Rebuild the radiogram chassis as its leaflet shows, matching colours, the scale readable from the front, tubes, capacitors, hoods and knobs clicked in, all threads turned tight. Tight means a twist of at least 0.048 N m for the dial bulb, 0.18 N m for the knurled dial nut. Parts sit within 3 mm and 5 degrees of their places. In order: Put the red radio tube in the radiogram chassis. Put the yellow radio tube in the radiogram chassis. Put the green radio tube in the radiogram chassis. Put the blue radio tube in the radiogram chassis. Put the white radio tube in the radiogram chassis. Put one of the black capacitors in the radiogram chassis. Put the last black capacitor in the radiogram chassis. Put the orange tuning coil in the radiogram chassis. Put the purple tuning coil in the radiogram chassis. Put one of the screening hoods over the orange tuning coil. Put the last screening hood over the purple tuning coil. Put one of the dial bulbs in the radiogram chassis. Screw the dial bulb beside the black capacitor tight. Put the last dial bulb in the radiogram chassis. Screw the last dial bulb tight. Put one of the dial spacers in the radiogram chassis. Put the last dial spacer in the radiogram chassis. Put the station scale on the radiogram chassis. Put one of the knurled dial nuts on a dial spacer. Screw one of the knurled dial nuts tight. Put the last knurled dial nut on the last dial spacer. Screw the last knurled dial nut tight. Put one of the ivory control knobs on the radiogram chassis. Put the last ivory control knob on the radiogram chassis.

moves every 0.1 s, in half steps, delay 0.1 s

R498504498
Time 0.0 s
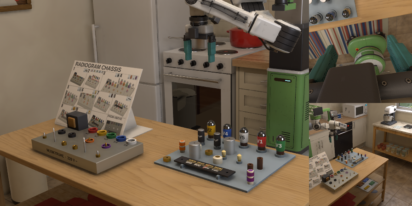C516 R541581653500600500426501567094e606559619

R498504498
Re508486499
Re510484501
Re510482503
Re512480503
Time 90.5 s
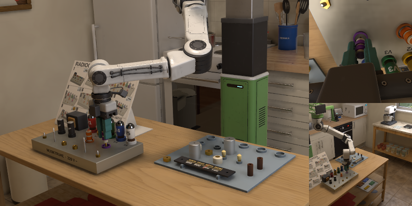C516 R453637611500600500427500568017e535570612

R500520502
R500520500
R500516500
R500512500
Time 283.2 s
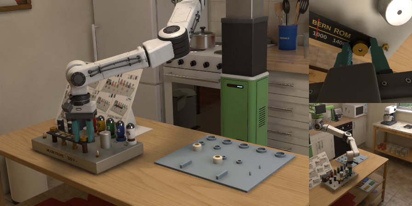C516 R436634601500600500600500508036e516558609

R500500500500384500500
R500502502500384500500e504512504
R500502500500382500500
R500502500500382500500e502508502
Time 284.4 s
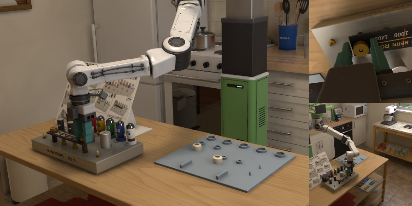C516 R436634601500600500418500557029e517567613

R502502500500542500500
R502502500500590500500
R502502500500612500494e499474488
R500502500500618500500
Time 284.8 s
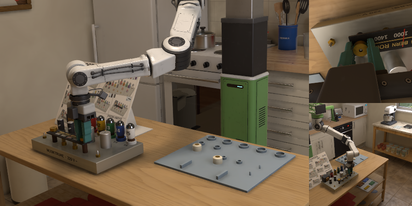C516 R436634601500600500452500587026e517565612

R500502500500618500500
R500502500500612500500
R502502500500572500500
hold
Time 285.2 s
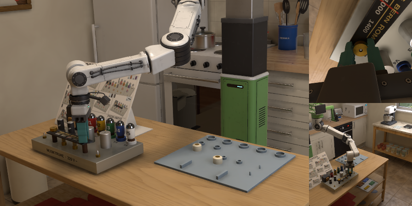C516 R436634601500600500518500598026e517562611

hold
R502502500500500500500
hold
hold
R500502500500546500500e498484494
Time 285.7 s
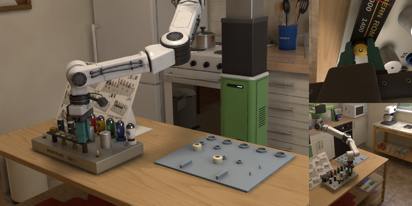C516 R436634601500600500524500597026e517562611

R500502500500592500500
R502502500498614500500
R502502500498616500500
R502502500500618500500e497480492
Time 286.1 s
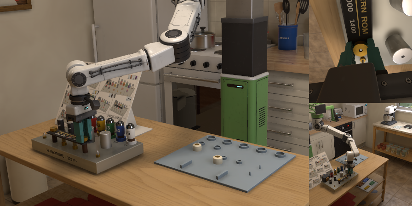C516 R436634601500600500576500565026e516559610

R502500500500610500500
R502500500500570500500
R502500500498528500500
hold
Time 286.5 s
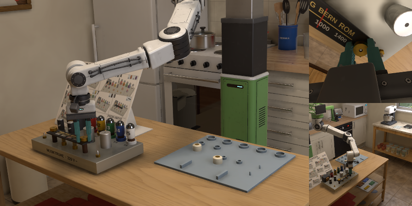C516 R436634601500600500600500508026e516557609

R502500500500500500500
hold
hold
R502500500500500500510
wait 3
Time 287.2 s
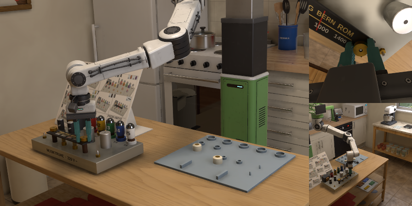C516 R436634601500600500600500507026e516557609

hold
R500502500500492500500
R498502500500454500500
R500502500500410500500e500504502
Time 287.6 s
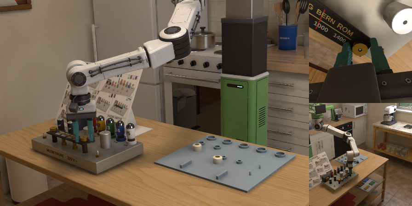C516 R436634601500600500598500520036e516558609

R500502500500388500500
R500502500500384500500
R500504502500382500500e502512504
R500502500500382500500
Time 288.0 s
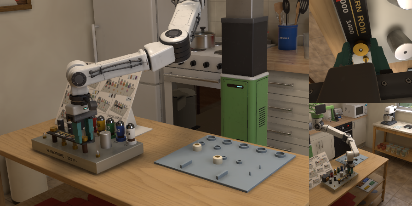C516 R436634601500600500553500585036e517560610

R500502500500382500500
R500502500500382500500e502512504
R500500500500384500500
R500500502500384500500
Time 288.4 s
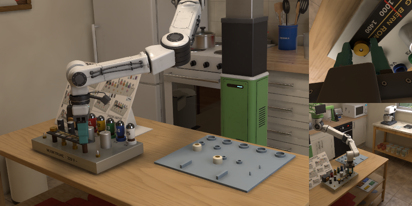C516 R436634601500600500472500596036e517564611

R500502502500382500500e502514506
R500502500500382500500
R500502500500382500500
R500502502500382500486e501516508
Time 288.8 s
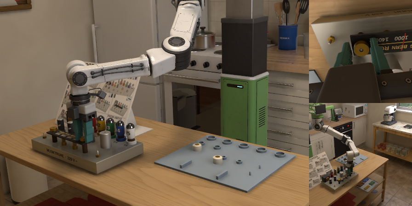C516 R436634601500600500410500544036e517568613

R500502500500384500500
R500502500500392500500
R500502500500430502500
R500502500500478500500
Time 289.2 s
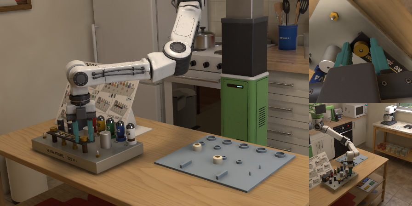C516 R436634601500600500403500475029e517572615

R500502500500540500500e499484492
R500502500500590500500
R502502500500614500500
R502502500500618500495e501476488
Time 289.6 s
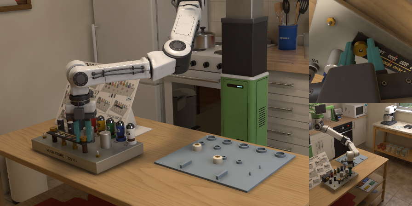C516 R436634601500600500403500524025e517569614

R502502500500618500500
R502502500500610500500
R502502500500570500500
R502502500500528500500
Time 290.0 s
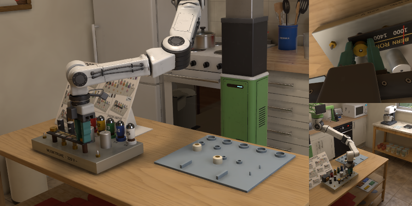C516 R436634601500600500443500582025e517566612

hold
hold
R502502500500546500500e501484492
R502502500500592500500
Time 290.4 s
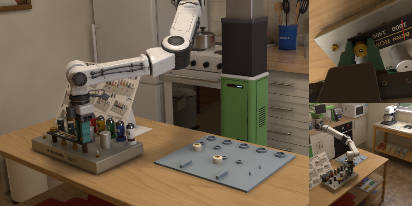C516 R436634601500600500462499593025e517565612

R502502500498614500500
R502502500498618500500e499478490
R502502500500618500500
R502502500500612498500
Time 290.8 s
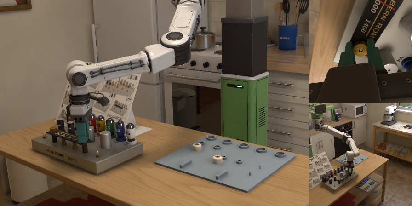C516 R436634601500600500533500595027e517561610

R500500500498574500500
R500500500
R500500500500506500500
hold
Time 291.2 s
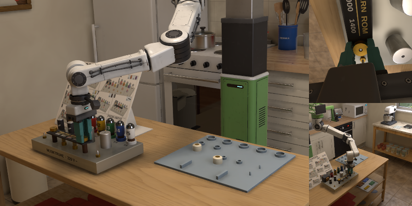C516 R436634601500600500561500579025e517560610

hold
R500500500500522500500
R500500500500540500500e500486496
R500502500500532500500
R500502500500514500500
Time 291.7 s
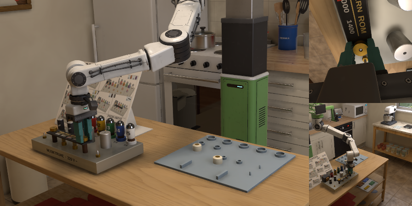C516 R436634601500600500573500568026e516559610

hold
hold
R500502500500502500510
hold
hold
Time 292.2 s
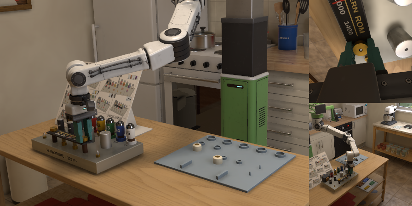C516 R436634601500600500575500566026e516559610

hold
hold
R500496500
R502480500
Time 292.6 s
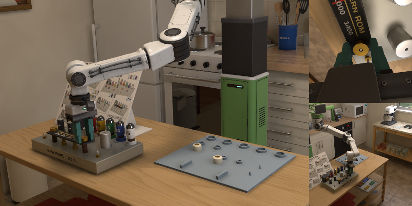C516 R436634601500600500575500566036e516559609

R506460502500498500511
R530454506500488500500
R557458510500478500500
R593468514500466500500e597488484
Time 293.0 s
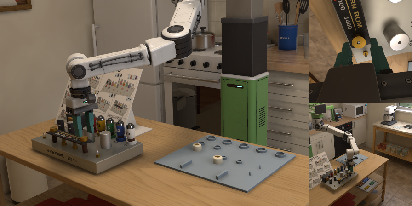C516 R440626602500600500572500570044e524556607

R615476518500458500500e618494490
R630488520502454500500e630502501
R630496522502452500500e631508513
R632504523502450498500
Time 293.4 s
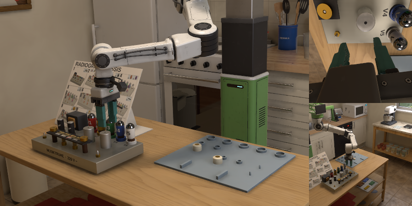C516 R464621605499600500548501588047e549556607

R632508523502450498500
R632514521502452500500
R632520521500452500500
R630526522500452498500e621510568
